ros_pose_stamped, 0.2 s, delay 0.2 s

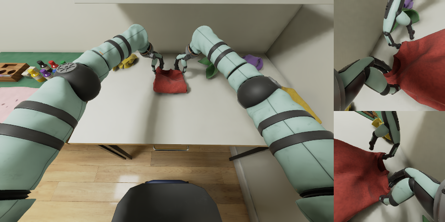R 731 -72 824, -15 -1 -99, 78 61 -12, 33, tips 13 17 104, 18 62 105, 4 61 105. L 738 50 825, -15 0 -99, -79 60 12, 34, tips 14 -16 104, 18 -63 105, 3 -62 105. Base. Head 0 41. Camera 221 0 1223, 53 0 -85, 0 -100 0
right_pose: {position: {x: 0.7312, y: -0.0724, z: 0.8237}, orientation: {x: -0.440, y: -0.895, z: 0.035, w: 0.065}}
right_gripper: {position: 0.0326}
right_thumb: {thumb_x: 0.0127, thumb_y: 0.0168, thumb_z: 0.1041}
right_index: {index_x: 0.0175, index_y: 0.0624, index_z: 0.1053}
right_middle: {middle_x: 0.0036, middle_y: 0.0615, middle_z: 0.1049}
left_pose: {position: {x: 0.7377, y: 0.0502, z: 0.8254}, orientation: {x: 0.447, y: -0.891, z: -0.032, w: 0.068}}
left_gripper: {position: 0.0339}
left_thumb: {thumb_x: 0.0136, thumb_y: -0.0158, thumb_z: 0.1042}
left_index: {index_x: 0.0177, index_y: -0.0630, index_z: 0.1051}
left_middle: {middle_x: 0.0035, middle_y: -0.0616, middle_z: 0.1050}
base: {forward: 0.0000, left: 0.0000, turn_left: 0.000}
head: {pan: 0.001, tilt: 0.722}

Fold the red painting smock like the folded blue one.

right_pose: {position: {x: 0.7296, y: -0.0729, z: 0.8242}, orientation: {x: -0.440, y: -0.895, z: 0.035, w: 0.065}}
right_gripper: {position: 0.0316}
right_thumb: {thumb_x: 0.0123, thumb_y: 0.0165, thumb_z: 0.1043}
right_index: {index_x: 0.0175, index_y: 0.0611, index_z: 0.1051}
right_middle: {middle_x: 0.0037, middle_y: 0.0613, middle_z: 0.1049}
left_pose: {position: {x: 0.7376, y: 0.0500, z: 0.8254}, orientation: {x: 0.447, y: -0.891, z: -0.032, w: 0.068}}
left_gripper: {position: 0.0313}
left_thumb: {thumb_x: 0.0134, thumb_y: -0.0169, thumb_z: 0.1043}
left_index: {index_x: 0.0177, index_y: -0.0613, index_z: 0.1049}
left_middle: {middle_x: 0.0035, middle_y: -0.0614, middle_z: 0.1051}
base: {forward: 0.0001, left: 0.0001, turn_left: 0.000}
head: {pan: 0.000, tilt: 0.722}
